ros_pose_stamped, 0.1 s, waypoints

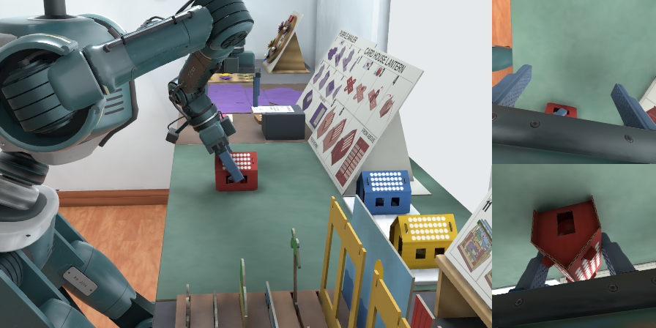R 361 107 37, 49 0 -87, 0 100 0, 64. L 359 302 147, -1 0 -100, 100 1 -1, 110. Base. Camera 295 -1165 462, 7 95 -31, 100 -7 0
right_pose: {position: {x: 0.3613, y: 0.1074, z: 0.0375}, orientation: {x: 0.000, y: 0.967, z: -0.002, w: 0.255}}
right_gripper: {position: 0.0643}
left_pose: {position: {x: 0.3589, y: 0.3024, z: 0.1467}, orientation: {x: -0.704, y: -0.710, z: 0.004, w: 0.002}}
left_gripper: {position: 0.1100}
base: {forward: 0.0000, left: 0.0000, turn_left: 0.000}

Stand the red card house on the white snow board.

right_pose: {position: {x: 0.3613, y: 0.1064, z: 0.0655}, orientation: {x: 0.000, y: 0.967, z: -0.002, w: 0.256}}
right_gripper: {position: 0.0624}
left_pose: {position: {x: 0.3596, y: 0.3019, z: 0.1465}, orientation: {x: -0.704, y: -0.710, z: 0.004, w: 0.002}}
base: {forward: 0.0000, left: -0.0003, turn_left: -0.001}
